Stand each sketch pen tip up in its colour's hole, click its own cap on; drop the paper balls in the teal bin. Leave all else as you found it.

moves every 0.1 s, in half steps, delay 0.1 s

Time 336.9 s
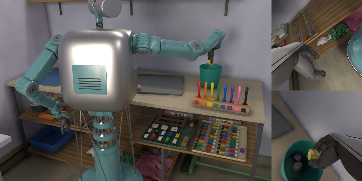C523 R627632682499600500512500599033t515521625i524570625m507568626e578594608 L370728623495597475481474405046t515484624i521423625m504423625e349623565

R500514500t501498500i500502500m500502500
R497506501t501498500i500503500m500502500
R497504501t500495500i500505500m500507500
R500502500t500490500i500510500m500513500
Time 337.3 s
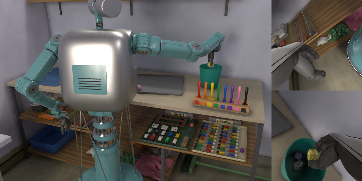C523 R627635682500600500514500599039t515519625i524573625m507571626e578595607 L370728623495597475481474405046t515484624i521423625m504423625e349623565

Rt500488500i500513500m500515500
hold
hold
hold
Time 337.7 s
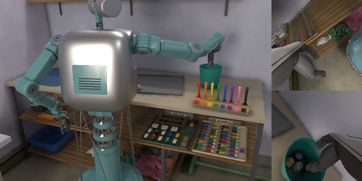C523 R627635682500600500513500599064t515507625i524586626m507586626e578595607 L370728623495597475481474405046t515484624i521423625m504423625e349623565

hold
hold
hold
R493476500500496500500
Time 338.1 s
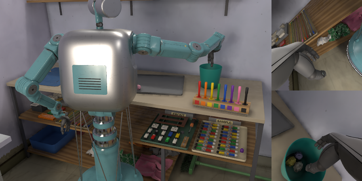C523 R627635682500600500513500599066t515506625i524587625m507587626e578595607 L370728623495597475481474405046t515484624i521423625m504423625e349623565

R479456504500492500500
R450458510500482500500
R423474517500472500500
R405496518500466500500
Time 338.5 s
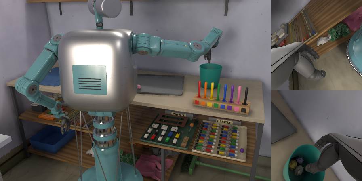C523 R619628684500600500504500600066t515506625i524587625m507587626e579594605 L370728623495597475481474405046t515484624i521423625m504423625e349623565

R398512518500464500500
R397520516500462500500
R401520513499462502500
R406522509499462502500
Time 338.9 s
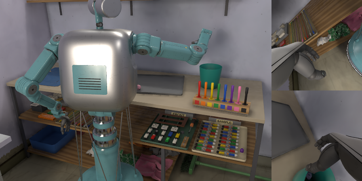C523 R595631688501600500473501596066t515506625i524587625m507587626e578599602 L370728623495597475481474405046t515484624i521423625m504423625e349623565

R407524507499462502500e495514501
R408524506501462503500
R412522503502462501500
R412524499500462500500
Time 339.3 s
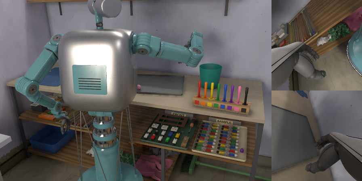C523 R578635689500600500450500587066t515506625i524587625m507587626e577601602 L370728623495597475481474405046t515484624i521423625m504423625e349623565

R412522496499462502500
R414522493499462502500
R414522493500462500500
R415520491500462500500
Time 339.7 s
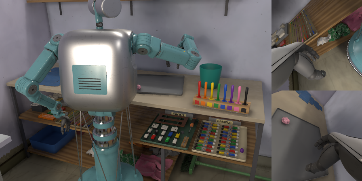C523 R559640688501600500428501569066t515506625i524587625m507587626e575606604 L370728623495597475481474405046t515484624i521423625m504423625e349623565

R414520488499462502500
R413520485499464502500
R411522484499464502500
R410522483500462500500
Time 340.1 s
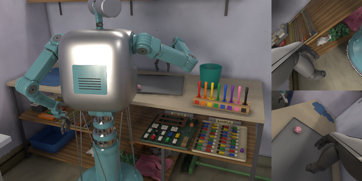C523 R540644685501600500411501546066t515506625i524587625m507587626e572611608 L370728623495597475481474405046t515484624i521423625m504423625e349623565

R409522481500462500500
R407522480499462502500
R406524479499462502500
R404528478500464500500
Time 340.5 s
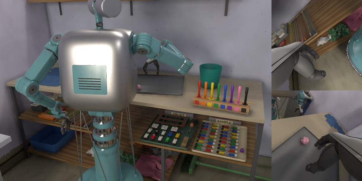C523 R520649681501600499402501519066t515506625i524587625m507587626e566616614 L370728623495597475481474405046t515484624i521423625m504423625e349623565

R405530476500466500500
R417534479500470500500
R435536484499476502500
R460540490499484502500
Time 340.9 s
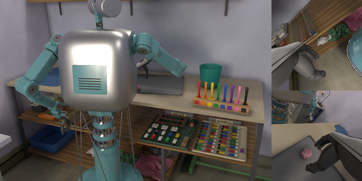C523 R501656677501600500400501495066t515506625i524587625m507587626e558622621 L370728623495597475481474405046t515484624i521423625m504423625e349623565

R480538495500490500500
R492524498502494501500
hold
hold
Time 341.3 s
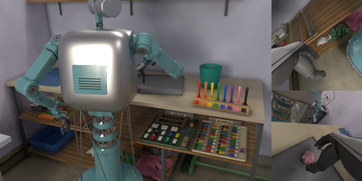C523 R496663676500600500401500488066t515506625i524587625m507587626e554625622 L370728623495597475481474405046t515484624i521423625m504423625e349623565

hold
hold
R500514500
R501530498498502499500t500502500i500497500m500497500
R501534498t500504500i500495500m500495500
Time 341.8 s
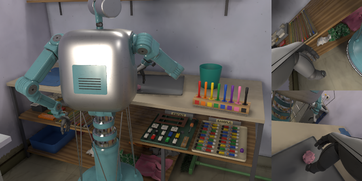C523 R496665676500600500401500488066t515506625i524587625m507587626e554626621 L370728623495597475481474405046t515484624i521423625m504423625e349623565

R500530500t500504500m500495500
R500522500t500504500i500495500m500495500
R500516500t500504500i500495500m500495500
R500510500t500504500i500495500m500495500
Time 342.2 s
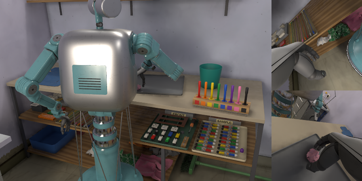C523 R496670675501600499401501489056t515510625i524581625m507581626e553627620 L370728623495597475481474405046t515484624i521423625m504423625e349623565

R500506500t500504500i500495500m500494500
Rt500504500i500495500m500494500
Rt500504500i500495500m500494500
Rt500504500i500495500m500494500
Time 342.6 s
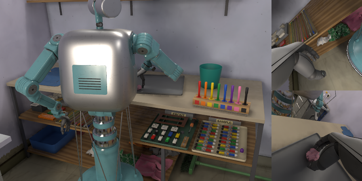C523 R497672675501600499401501489044t515515625i524574625m507573626e553628620 L370728623495597475481474405046t515484624i521423625m504423625e349623565

R500500500t499500500i500494500m500499500
Rt500502500i500499500m500498500
Rt500506499i499499499m500497498
Rt501511498i499498499m500495498
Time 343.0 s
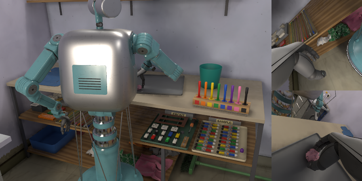C523 R496672675501600499401501489043t515514625i524571626m507572626e553628620 L370728623495597475481474405046t515484624i521423625m504423625e349623565

Rt501513498i499495499m500494498
R500496500
R503476499i499494499
R511454502500504500500
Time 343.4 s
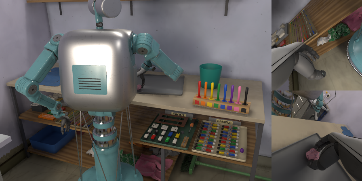C523 R497671675501600499401501489039t516518624i524571625m507571625e553628620 L370728623495597475481474405046t515484624i521423625m504423625e349623565

R531440507500512500500
R555434514500522500500
R575440519500530500500
R587450522499532502500
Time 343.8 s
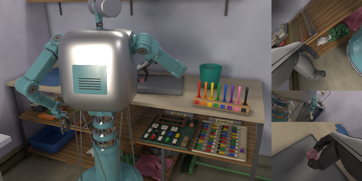C523 R505658678501600500400501501037t516519624i523570625m507570625e558623619 L370728623495597475481474405046t515484624i521423625m504423625e349623565

R593458523500534500500
R595464524500536500500t500510499i500495500m499493499
R594466521500536500500
R593468520500536500500
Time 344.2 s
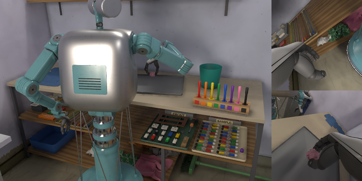C523 R525649682500600499404500527035t516519624i523569625m506569625e566616614 L370728623495597475481474405046t515484624i521423625m504423625e349623565

R591470519500536500500
R590470517500536500500
R589470516501536498500e524468479
R588472513501536498500
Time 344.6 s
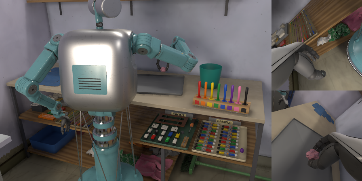C523 R545642686499600499414500551034t516520624i524569626m506569626e571611609 L370728623495597475481474405046t515484624i521423625m504423625e349623565

R586472512500536500500
R587470510500538500500
R588470508501538498500t499509498i500496498m500495498
R586472505501536498500
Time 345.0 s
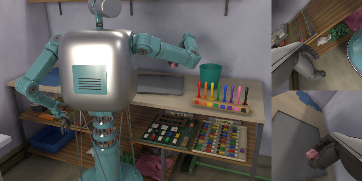C523 R564636688499600500432500573034t516520624i524568626m506568626e575605605 L370728623495597475481474405046t515484624i521423625m504423625e349623565

R587470503500536500500
R589470500500536500500
R590470498501536498500
R591470496499536497500
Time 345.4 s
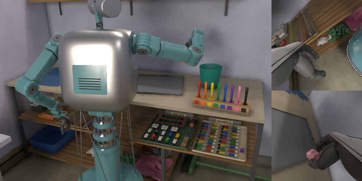C523 R583629689499600500454499589033t515520624i524568625m506568625e577600603 L370728623495597475481474405046t515484624i521423625m504423625e349623565

R591470492498536499500
R593470488500536500500
R597474486501536498500
R600480485501536498500
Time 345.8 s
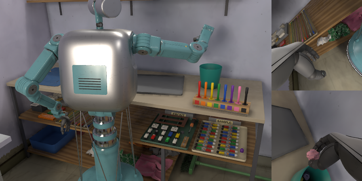C523 R606622686499600500483500599033t515520624i524568625m506568625e579594605 L370728623495597475481474405046t515484624i521423625m504423625e349623565

R598498484500534500500
R589518483498532499500
R564542487499526497500
R539558493499522497500t500507499i500498500m500496499
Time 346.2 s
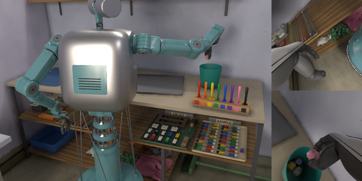C523 R624625683499600500506500600033t515520624i524568625m506568625e578592608 L370728623495597475481474405046t515484624i521423625m504423625e349623565

R518556497499516497500t500502500i500499500m500499500
R507546500501508498500t500499500i500501500m500501500
R502528501501504498500t500499500i500501500m500501500
R500516500t500498500i500502500m500502500
